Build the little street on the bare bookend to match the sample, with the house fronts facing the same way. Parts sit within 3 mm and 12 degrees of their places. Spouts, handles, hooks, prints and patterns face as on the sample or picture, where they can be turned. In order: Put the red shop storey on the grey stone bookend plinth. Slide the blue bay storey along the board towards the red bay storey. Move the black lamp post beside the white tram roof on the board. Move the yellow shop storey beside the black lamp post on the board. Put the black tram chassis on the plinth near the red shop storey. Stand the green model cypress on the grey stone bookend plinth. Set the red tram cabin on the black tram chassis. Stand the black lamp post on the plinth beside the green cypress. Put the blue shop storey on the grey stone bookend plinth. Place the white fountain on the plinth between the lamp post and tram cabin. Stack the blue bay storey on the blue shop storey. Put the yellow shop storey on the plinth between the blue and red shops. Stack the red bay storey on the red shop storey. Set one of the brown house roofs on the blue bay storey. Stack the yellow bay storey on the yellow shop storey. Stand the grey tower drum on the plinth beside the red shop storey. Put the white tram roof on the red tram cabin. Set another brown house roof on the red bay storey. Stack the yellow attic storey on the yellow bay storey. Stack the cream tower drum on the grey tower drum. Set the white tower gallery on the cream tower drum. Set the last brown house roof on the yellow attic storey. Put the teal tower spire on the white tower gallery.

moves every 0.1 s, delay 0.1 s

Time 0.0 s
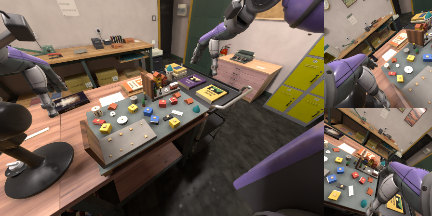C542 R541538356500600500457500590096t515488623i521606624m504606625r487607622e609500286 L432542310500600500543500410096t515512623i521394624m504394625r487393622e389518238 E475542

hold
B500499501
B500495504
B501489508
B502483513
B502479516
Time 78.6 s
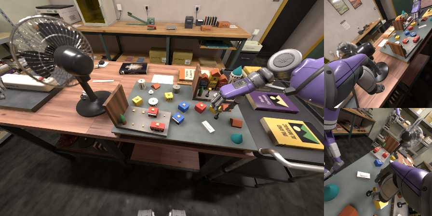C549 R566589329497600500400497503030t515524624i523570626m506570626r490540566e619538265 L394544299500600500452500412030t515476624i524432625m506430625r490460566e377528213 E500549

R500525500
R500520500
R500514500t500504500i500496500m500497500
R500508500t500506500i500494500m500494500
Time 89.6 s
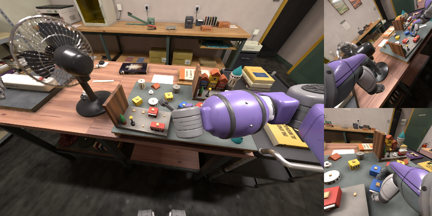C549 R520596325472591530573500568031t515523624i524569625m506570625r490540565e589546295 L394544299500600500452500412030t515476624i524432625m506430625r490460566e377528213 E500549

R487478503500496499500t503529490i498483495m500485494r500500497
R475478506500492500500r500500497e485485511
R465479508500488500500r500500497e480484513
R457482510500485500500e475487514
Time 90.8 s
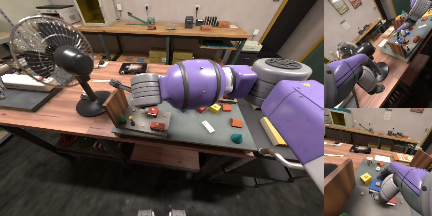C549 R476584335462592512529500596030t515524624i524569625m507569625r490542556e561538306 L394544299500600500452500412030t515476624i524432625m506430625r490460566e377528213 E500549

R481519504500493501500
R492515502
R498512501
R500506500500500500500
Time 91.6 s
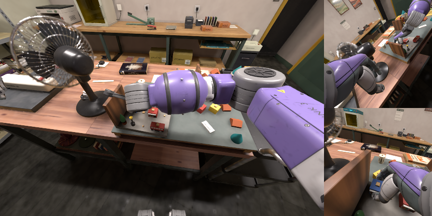C549 R468592336460591508520500598030t515524624i523569625m507569625r489544555e558542306 L394545299500600500452500412030t515476624i524432625m506430625r490460566e377528213 E500549

R500502498505503501500
R500503498504502501500
R500503500
R500504501
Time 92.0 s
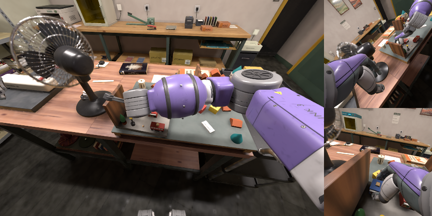C549 R468593336460591513522496597030t515524624i523569625m507569625r489544555e557544306 L394545299500600500452500412030t515476624i524432625m506430625r490460566e377528213 E500549

R500506500
R499509500
R499513500e497504500
R500512500
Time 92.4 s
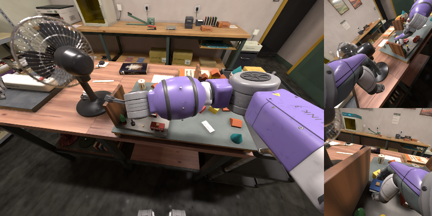C549 R468595336459590514522495597030t515524624i524569625m507569624r489544555e557545306 L394545299500600500452500412030t515476624i524432625m506430625r490460566e377528213 E500549

hold
hold
R499505500t501523493i499488497m499489497
R499501500t500508498i500496499m500496499
R499500500t500499500i500501500m500501500
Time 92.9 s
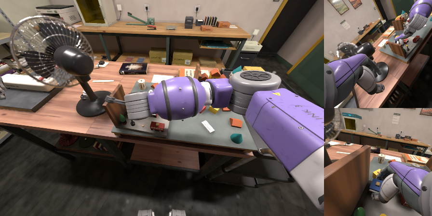C549 R468595336459590514522495597030t516524624i524569625m507569624r489544555e557544306 L394544299500600500452500412030t515476624i524432625m506430625r490460566e377528213 E500549

Rt500499500
Rt500499500i500502500m500502500
R500500500t500499500i500502500m500502500
R500499500t500495500i500506500m500506500r500499502
R500498500t500494500m500506500r501498505
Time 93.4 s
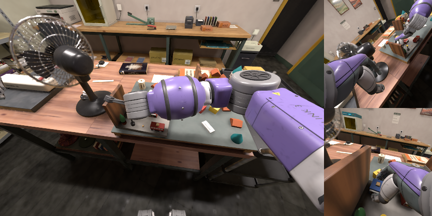C549 R468595336460591513522496597035t516521624i524572625m507572625r489544555e557544306 L394544299500600500452500412030t515476624i524432625m506430625r490460566e377528213 E500549

R500495500t500496500r501497506
R500491500t500501500i500499500m500499500r500498507
R500484500r500499505
R500479501
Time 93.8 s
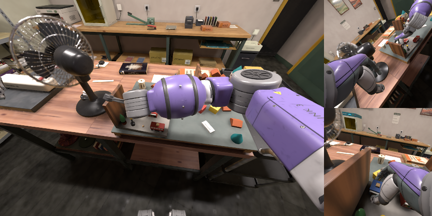C549 R468593336460591513522496597045t515517624i524577625m507577625r490540562e557543306 L394544299500600500452500412030t515476624i524432625m506430625r490460566e377528213 E500549

R502478505500498498500r500500502e503483502
R505482510499495496500e506482501
R508486519499491494500e510482501
R510493524498487493500e512486500
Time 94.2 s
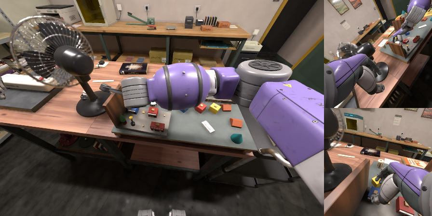C549 R469585338462592512519495598042t516518624i524575625m507575625r490540566e558537307 L394544299500600500452500412030t515476624i524432625m506430625r490460566e377528213 E500549

R511498527499486492500e511488500
R512499528500485491500
R512504528500486491500
R511505528500486492500
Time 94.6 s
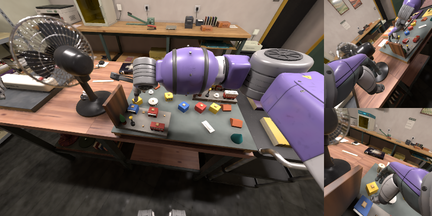C549 R474583348471596504500496600042t516518624i524575625m507575625r490540566e562532307 L394544299500600500452500412030t515476624i524432625m506430625r490460566e377528213 E500549

R512509527501485492500
R512510527501485491500
R512511527502486491500
R511510527502485491500e493498501
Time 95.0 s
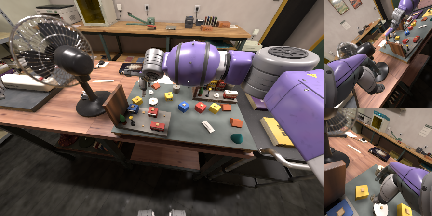C549 R479587360484599499477497597042t516518624i524575625m507575625r490540566e562531307 L394544299500600500452500412030t515476624i524432625m506430625r490460566e377528213 E500549

R511510526503485491500e492499501
R511508526504486492500e492500501
R509508520503489494500
R507506514502492496500
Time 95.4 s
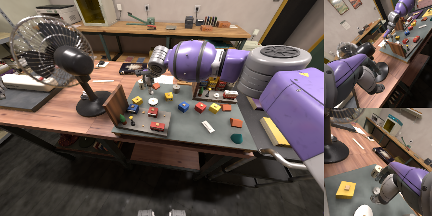C549 R484591371496600501457497590042t516518624i524575625m507575625r490540566e559532307 L394544299500600500452500412030t515476624i524432625m506430625r490460566e377528213 E500549

R503503507501496497500
hold
hold
hold
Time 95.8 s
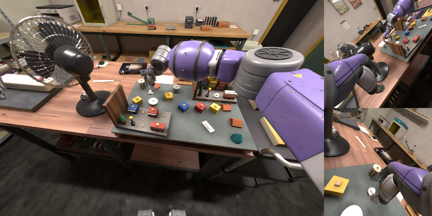C549 R486592374499600502453498588042t516518624i524575625m507575625r490540566e558532307 L394544299500600500452500412030t515476624i524432625m506430625r490460566e377528213 E500549

R500505500
R500509500
R500515499
R500516500
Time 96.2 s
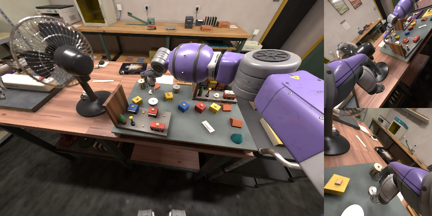C549 R486595374499600502453498588042t516518624i524575625m507575625r490540566e558534307 L394544299500600500452500412030t515476624i524432625m506430625r490460566e377528213 E500549

R500515500500500501500
R500512500t499502500i500497500m500498500
R500507500t499504500i500495500m500496500
Ri500495500
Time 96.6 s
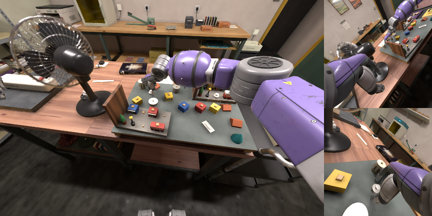C549 R486600374498600502453497588039t515519624i524573625m507574625r490540566e557537307 L394544299500600500452500412030t515476624i524432625m506430625r490460566e377528213 E500549

R500501500t500504500i500495500m500496500
Rt500503500i500495500m500496500
Rt500503500i500495500m500496500
Rt500503500i500495500m500496500
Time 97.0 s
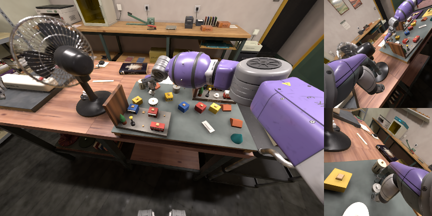C549 R486600374498600502453497588028t515524624i524566625m507568625r490540566e557537307 L394544299500600500452500412030t515476624i524432625m506430625r490460566e377528213 E500549

Rt500504500i500495500m500496501
Rt500504500i500494500m500496501
R500496500t500499500i500499500m500495500
R500492499t500501499i499498499m500499499
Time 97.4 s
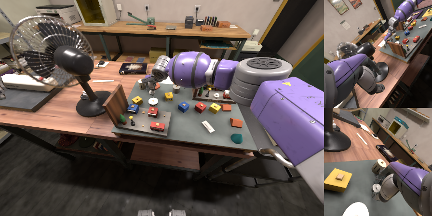C549 R486600374498600502453497588023t515525625i524562626m507564626r490540566e557537307 L394544299500600500452500412030t515476624i524432625m506430625r490460566e377528213 E500549

R499486494t501511498i499494498m499497498r500500499
R499481486500501500500t502519495i498491497m499494497r500500497
R498479473500502500500t502517496e515481499
R497481461500503499500t502516496i498491497m500493498r500500497
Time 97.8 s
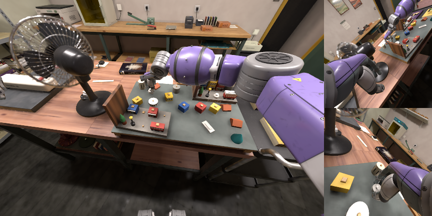C549 R485594370498600502453497588021t515527624i524562626m506563625r490540564e560534307 L394544299500600500452500412030t515476624i524432625m506430625r490460566e377528213 E500549

R497483452500504499500t502517496i499490497r500500497
R496484447500505500500t502519494i499489496m500492497
R496487445499505500500t502521493i498488496m500491496r500500497e511489498
R496490444499505500500e505490499
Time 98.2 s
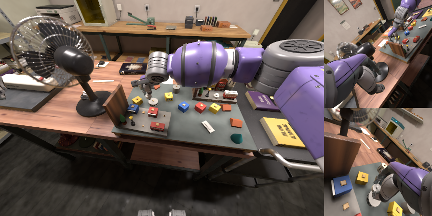C549 R484587350499600503459496591020t515527624i525562625m506563625r490540561e567528306 L394545299500600500452500412030t515476624i524432625m506430625r490460566e377528213 E500549

R496495444499505500500t502521494r500501497e500494500
R496497446500505500500e495497501
R496503449499504499500e491501502
R496508453499504499500r500501498e488505503
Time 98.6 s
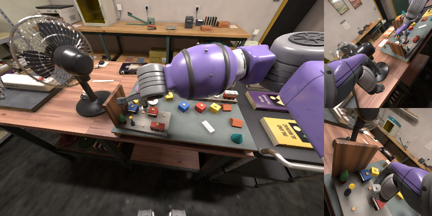C549 R482585325499600503466496594020t514527624i524562625m506563625r490541557e567525306 L394544299500600500452500412030t515476624i524432625m506430625r490460566e377528213 E500549

R497514466e488509502
R498517478e491511502
R499516489499501500500e494510501
R500513497
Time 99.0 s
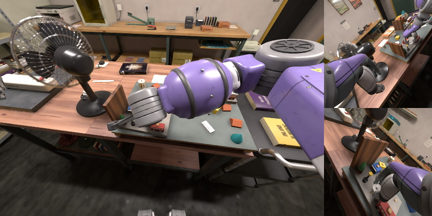C549 R482590315499600503468497595020t514527624i524562625m506563625r490542556e563528307 L394544299500600500452500412030t515476624i524432625m506430625r490460566e377527213 E500549

R500506500500500500500
hold
hold
hold
R500501501500500501500
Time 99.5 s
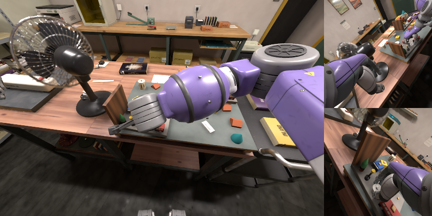C549 R482593314499600503468497595020t514527624i524562625m506563625r490542556e563530307 L394544299500600500452500412030t515476624i524432625m506430625r490460566e377528213 E500549

R499502501500500502500
R500503500
R500503500
R500503500
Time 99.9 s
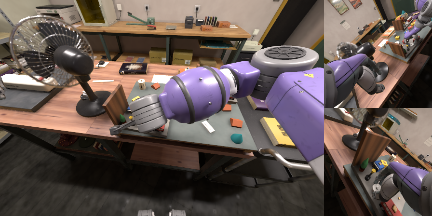C549 R481594315497600502468497595020t514527624i524562625m506563625r490542556e563531307 L394544299500600500452500412030t515476624i524432625m506430625r490460566e377528213 E500549

R500503501
R500502500
hold
hold
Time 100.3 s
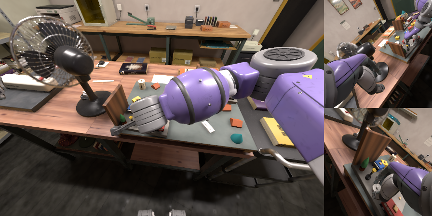C549 R481594315497600503468497595020t514527624i524562625m506563625r490542556e563532307 L394544299500600500452500412030t515476624i524432625m506430625r490460566e377528213 E500549

R500503500t503527490i497485495m499489495r500501500
R500504500t504529489m499488495
R500507500i497484494
R500509501
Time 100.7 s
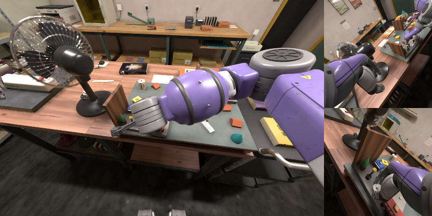C549 R481595315497600503468497595019t515528624i524562626m505563625r490543556e563533307 L394544299500600500452500412030t515476624i524432625m506430625r490460566e377528213 E500549

R500509501
hold
hold
R501504501t502522493i498488496m500490496
R501501501t501508498i499496499m500497499
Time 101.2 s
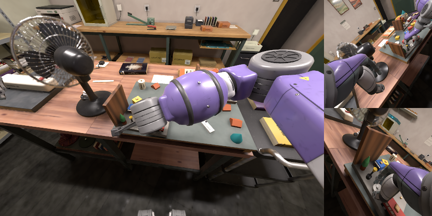C549 R481596315497600502468497595019t515528624i524562626m505563625r490543556e563533307 L394544299500600500452500412030t515476624i524432625m506430625r490460566e377528213 E500549

Rt500499500i500501500m500501500
R500500500t500499500i500501500
R500500500t500499500i500502500m500502500
Rt500499500i500502500m500503500
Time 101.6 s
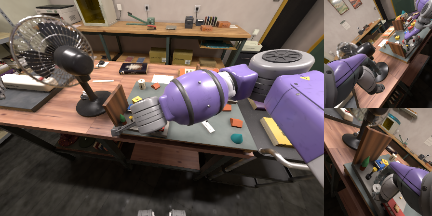C549 R481595315497600502468497595023t515525624i524564626m505564625r490543556e563533307 L394544299500600500452500412030t515476624i524432625m506430625r490460566e377528213 E500549

R500500500t500496500i500507500m500506500r500499502
R500498500t500497500i500506500m500504500r500498504
R500495500t500492500i499509499m501508500r500499505
R500491500t500489500i499511499m501511500r500499506
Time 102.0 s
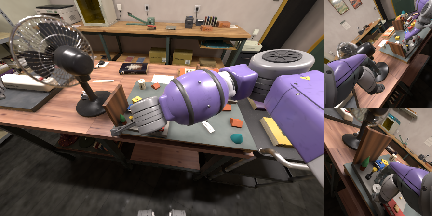C549 R481594315497600503468497595035t515521624i524571626m505571625r490541559e563533307 L394544299500600500452500412030t515476624i524432625m506430625r490460566e377528213 E500549

R500488500i500511500m501511500r500499505e500489500
R501485501r500499504
R504482503501503499500
R509483505501507498500r500500502
